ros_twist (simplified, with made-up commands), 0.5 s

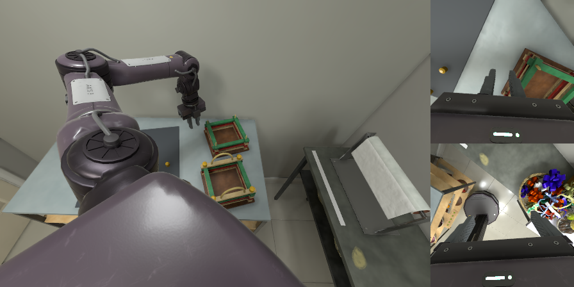R 379 -341 415, 0 0 -100, 0 -100 0, 110. L 385 552 125, 1 0 -100, 100 -10 1, 26. Base. Head 50 52. Camera 102 59 696, 39 47 -79, 77 -64 0

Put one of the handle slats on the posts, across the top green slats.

right_twist: {linear: {x: 0.000, y: 0.000, z: 0.000}, angular: {x: 0.00, y: 0.00, z: 0.00}}
right_gripper: {position: 0.110}
left_twist: {linear: {x: -0.121, y: 0.127, z: 0.001}, angular: {x: -0.01, y: 0.00, z: 0.73}}
left_gripper: {position: 0.025}
cmd_vel: {linear: {x: 0.000, y: 0.000}, angular: {z: 0.000}}
head: {pan: 0.00, tilt: 0.00}
